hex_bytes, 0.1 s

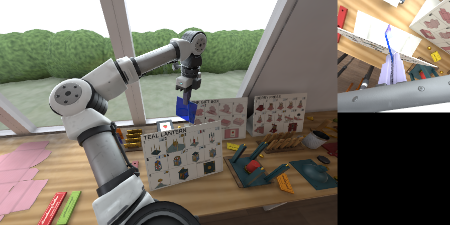R 79 278 422, 0 100 0, 64 0 77, 2. Base. Head -7 39. Camera 674, 0 63 78, 100 0 0

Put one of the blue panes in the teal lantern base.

6EA892804812812882FFF800800800800800
